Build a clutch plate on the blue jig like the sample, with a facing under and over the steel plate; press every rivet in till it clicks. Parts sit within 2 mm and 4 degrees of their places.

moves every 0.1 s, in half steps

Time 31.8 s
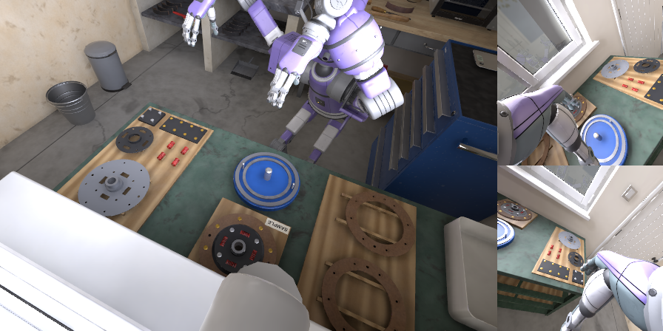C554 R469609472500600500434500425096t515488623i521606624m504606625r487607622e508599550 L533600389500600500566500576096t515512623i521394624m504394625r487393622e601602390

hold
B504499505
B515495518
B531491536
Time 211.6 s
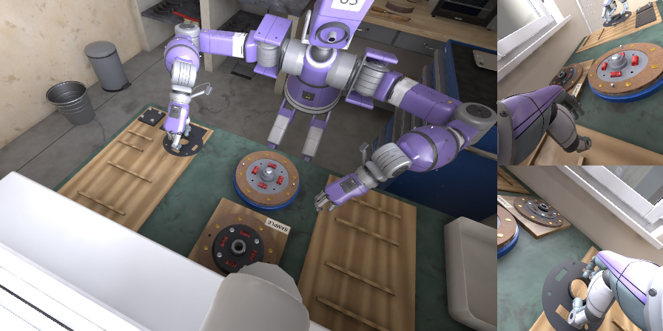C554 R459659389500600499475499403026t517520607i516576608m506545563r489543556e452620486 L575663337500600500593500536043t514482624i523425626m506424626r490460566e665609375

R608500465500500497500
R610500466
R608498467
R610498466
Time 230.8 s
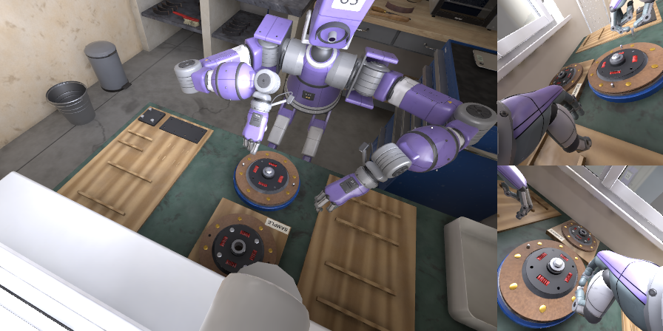C554 R520658383501600502466502406001t518534606i519557608m506544567r490542560e461628436 L575664337500600500593500536043t514482624i523425626m506424626r490460566e665609375

R533526481e525494463
R516528490e509502487
R507524495
R501518498
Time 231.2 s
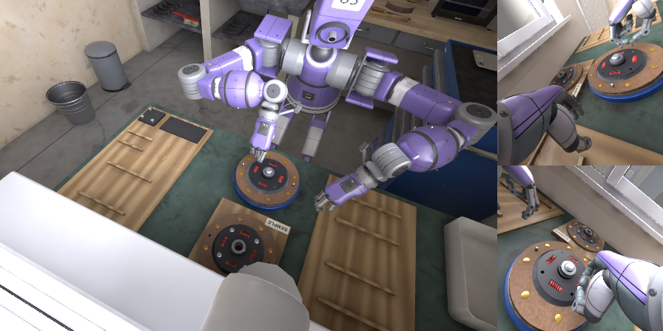C554 R525663380501600502465502406001t518534606i519557608m506544567r490542560e464628431 L575664337500600500593500536043t514482624i523425626m506424626r490460566e665609375

R500512500
R499508502500502500500
hold
hold
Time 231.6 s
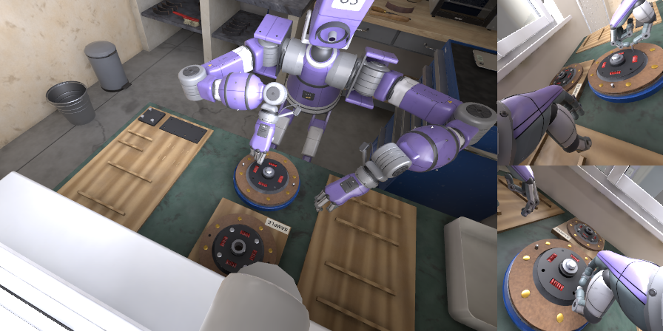C554 R525665380501600502464502407001t518534606i519557608m506544567r490542560e464629431 L575663337500600500593500536043t514482624i523425626m506424626r490460566e665609375

hold
R501502498
R501506498
R501510498
R501510498
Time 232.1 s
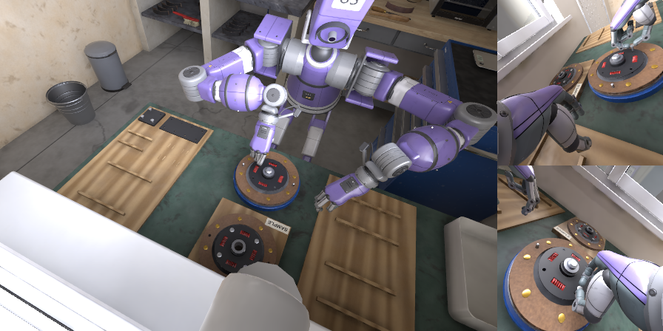C554 R525666380501600502464502407001t518534606i519557608m506544567r490542560e464630431 L575663337500600500593500536043t514482624i523425626m506424626r490460566e665609375

R498510499
R498510499
R497512500
R498510499
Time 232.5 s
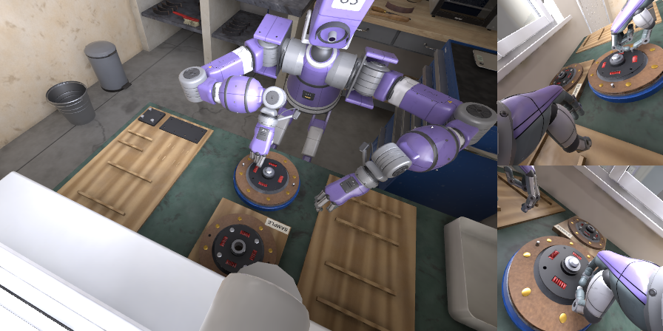C554 R525669380501600502464502407001t518534606i519557608m506544567r490542560e464631432 L575663337500600500593500536043t514482624i523425626m506424626r490460566e665609375

R498510499
R500508500
R500506500
hold
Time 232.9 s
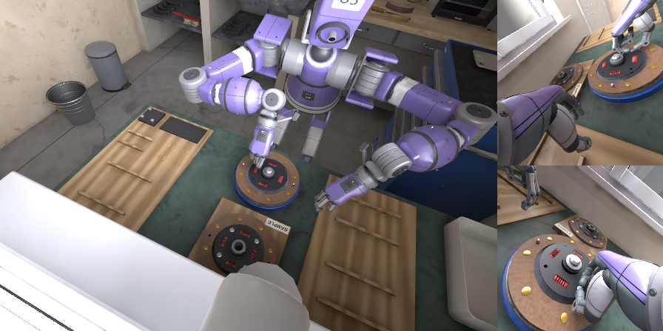C554 R525670380501600502464502407001t517534606i519557608m506544567r490542560e464632432 L575663337500600500593500536043t514482624i523425626m506424626r490460566e665609375

hold
R500500500
Rt500501499i500498499
Rt500499500i500501500
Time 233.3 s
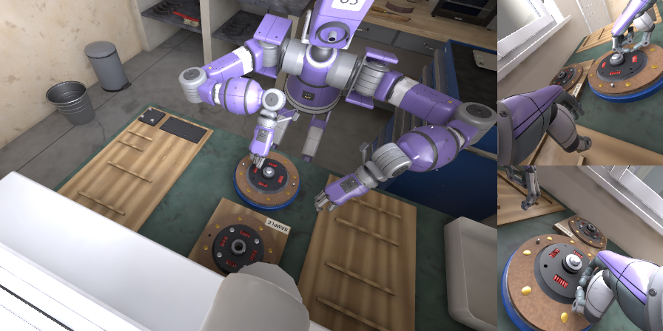C554 R525670380501600502464502407001t517534606i519557608m506544567r490542560e464632432 L575663337500600500593500536043t514482624i523425626m506424626r490460566e665609375

hold
Rt500498500i500502500
Rt500497500i500503500
Rt500496500i500504500
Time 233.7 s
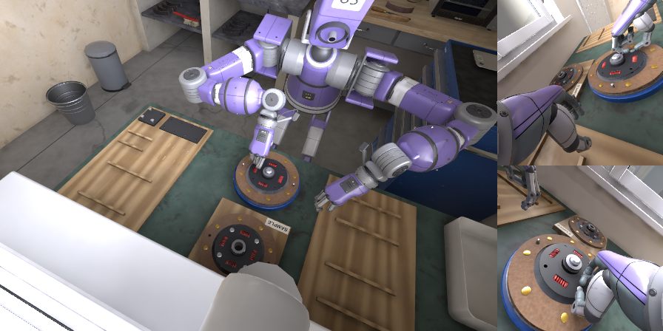C554 R525670380501600502464502407006t517531606i519559608m506544567r490542560e464632432 L575663337500600500593500536043t514482624i523425626m506424626r490460566e665609375

Ri499506500m500500503r500499503
Rm500499505r500499504
Rm500500505r500499505
Rm500500504
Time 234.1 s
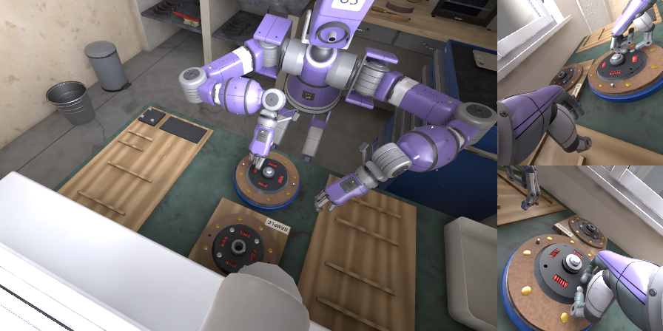C554 R525670380501600502464502407010t517529606i518565608m506544572r490540564e464632432 L575663337500600500593500536043t514482624i523425626m506424626r490460566e665609375

R500494500r500500502
R499486502m500500502
R493474505
R485466508
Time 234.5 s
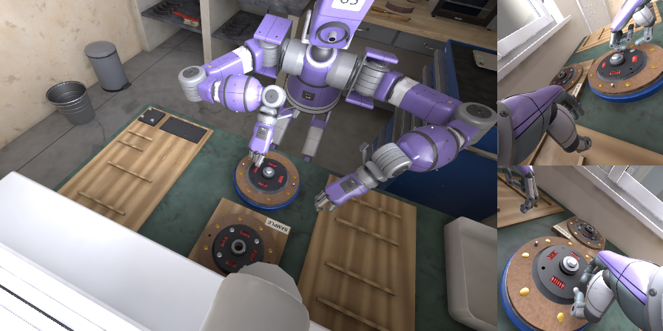C554 R524666380501600502464502407010t517529606i518565608m506544574r490540566e464631432 L575664337500600500593500536043t514482624i523425626m506424626r490460566e665609375

R466464518
R443470532e459474568
R418480542e449476604
R404490546e450482627
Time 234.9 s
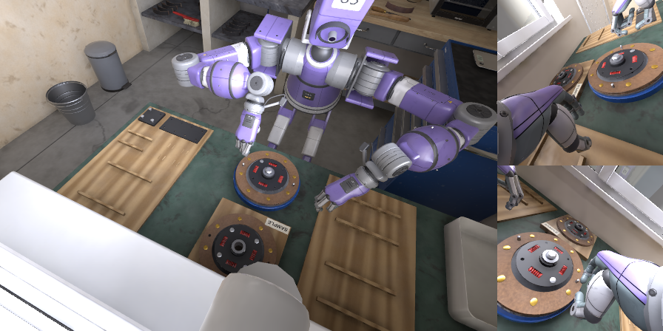C554 R511661387501600502464502407010t517529606i518565608m506544574r490540566e457626445 L575663337500600500593500536043t514482624i523425626m506424626r490460566e665609375

R397498548500496500500e463484643
R395500549500492500500e475480653
R399500555500490500500e489474661
R403500562500490500500
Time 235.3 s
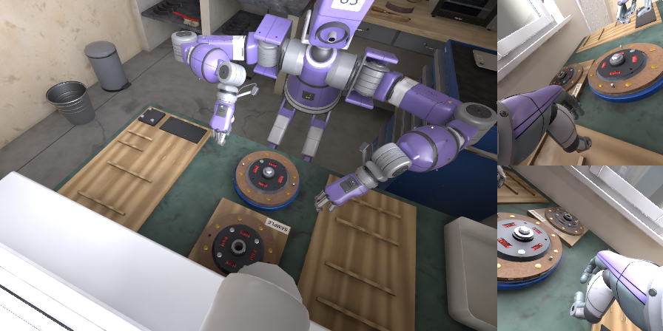C554 R489661398501600502469502405010t517529606i518565608m506544574r490540566e451622477 L575663337500600500593500536043t514482624i523425626m506424626r490460566e665609375

R408500566500492500500
R410502570500492500500
R407500567499490502500
R401500565499490502500e546474605
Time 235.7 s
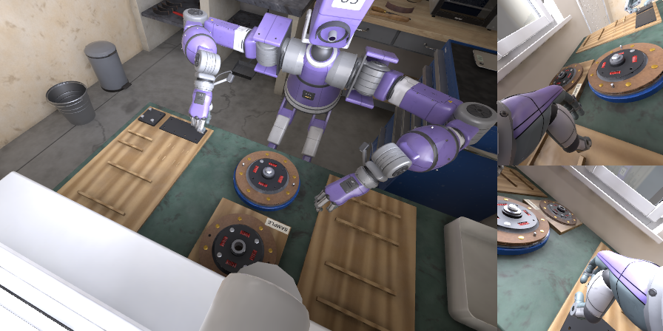C554 R470661412500600501476501403010t517529606i518565608m506544574r490540566e457614505 L575664337500600500593500536043t514482624i523425626m506424626r490460566e665608375

R399500560500490500500e544482581
R402500557500490500500
R402502557500490500500
R400500559499490502500
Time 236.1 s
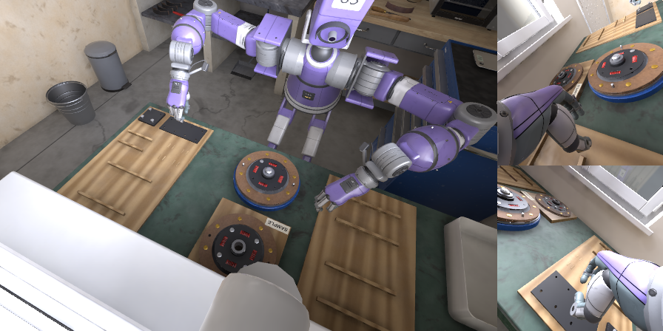C554 R450661423501600500482501402010t517529606i518565608m506544574r490540566e465611519 L575663337500600500593500536043t514482624i523425626m506424626r490460566e665609375

R402500557499488502500
R400500559502488501500e509506514
R402502557502490501500e502512504
R403502556499490502500e495514496
